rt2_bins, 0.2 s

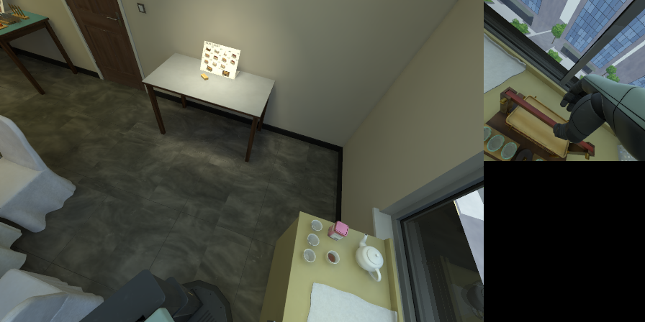R 743 193 318, -4 -3 -100, 87 49 -5, 42, tips 19 26 148, 27 87 150, 5 86 150, -16 88 146. Base. Camera 31 187 1303, -37 47 -80, 69 72 10

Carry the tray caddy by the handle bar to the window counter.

0 129 128 128 128 128 128 162 128 128 128 128 128 128 128 128 128 128 128 128 128 128 128
